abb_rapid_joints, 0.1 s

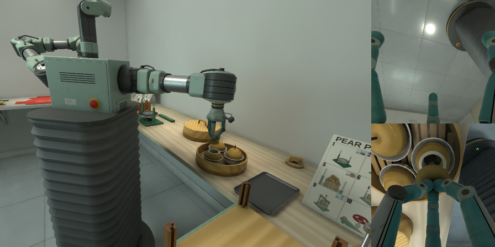R joints 85 124 -93 128 -122 99 48, 139 -547 162, 1 1 -100, -27 96 0, 1, tips 0 -9 146, 7 4 147, -8 4 147. L joints 128 60 -105 120 -105 119 -72, 376 298 351, 0 0 -100, 0 -100 0, 142, tips 0 82 147, 71 -41 147, -71 -41 147. Torso joints 416. Base. Camera -705 -513 490, 94 13 -30, 15 -99 5
T_ROB_R: MoveAbsJ [85.2,124.5,-93.0,128.0,-122.2,99.0,47.8], vmax, fine, tool0;
T_ROB_R: g_MoveTo 0.8;
T_ROB_R: Set_thumb [0.0,-8.6,146.3];
T_ROB_R: Set_index [6.8,3.9,146.7];
T_ROB_R: Set_middle [-7.7,4.3,146.5];
T_ROB_L: MoveAbsJ [128.1,60.1,-105.2,119.6,-105.4,119.3,-71.9], vmax, fine, tool0;
T_ROB_L: g_MoveTo 142.1;
T_ROB_L: Set_thumb [0.0,82.0,146.6];
T_ROB_L: Set_index [71.1,-41.0,146.5];
T_ROB_L: Set_middle [-71.1,-41.1,146.5];
Set_torso [416.1];
Set_base [0.0,0.0,0.0];

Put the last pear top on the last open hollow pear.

T_ROB_R: MoveAbsJ [84.6,125.3,-92.7,127.1,-121.7,98.6,45.9], vmax, fine, tool0;
T_ROB_R: g_MoveTo 0.3;
T_ROB_R: Set_thumb [0.0,-6.4,145.3];
T_ROB_R: Set_index [4.8,1.9,145.7];
T_ROB_R: Set_middle [-3.9,2.7,144.7];
T_ROB_L: MoveAbsJ [128.1,60.0,-105.3,119.5,-105.5,119.3,-72.0], vmax, fine, tool0;
Set_base [0.1,-0.1,0.0];
